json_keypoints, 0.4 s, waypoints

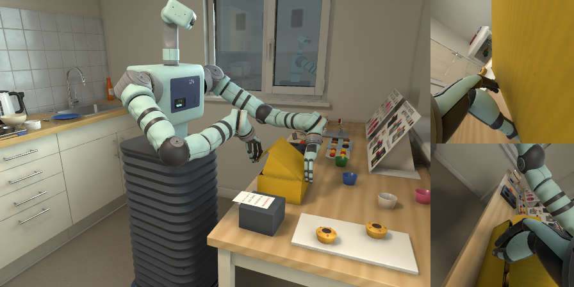R 365 59 113, 10 2 -100, 13 99 3, 3, tips 12 32 104, 18 47 105, 3 47 105. L 570 106 74, 8 1 -100, -20 98 0, 81, tips 13 10 103, 18 -89 104, 3 -90 105. Base. Camera 844 -944 515, -53 80 -29, 84 55 -2
{"right": {"points": [353.6, 56.8, 232.7, 363.8, 47.5, 113.0, 366.8, 70.2, 113.7], "thumb": [12.4, 31.7, 104.3], "index": [17.5, 47.1, 105.0], "middle": [3.1, 47.4, 105.4]}, "left": {"points": [559.9, 104.3, 193.7, 559.9, 155.0, 73.9, 580.1, 56.5, 74.4], "thumb": [12.8, 10.1, 103.2], "index": [17.9, -89.2, 104.2], "middle": [3.3, -89.6, 105.3]}, "base": [0.0, 0.0, 0.000]}

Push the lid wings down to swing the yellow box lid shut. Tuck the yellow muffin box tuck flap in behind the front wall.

{"right": {"points": [363.2, 66.6, 229.0, 365.2, 56.1, 108.9, 373.6, 77.7, 109.4], "thumb": [12.4, 31.8, 104.3], "index": [17.5, 47.6, 105.0], "middle": [3.6, 47.8, 105.2]}, "left": {"points": [559.5, 104.3, 193.9, 559.5, 155.0, 74.1, 579.9, 56.7, 74.5], "thumb": [14.9, 11.1, 103.0], "index": [18.2, -89.8, 103.4], "middle": [3.3, -89.2, 105.2]}, "base": [0.0, 0.1, 0.000]}
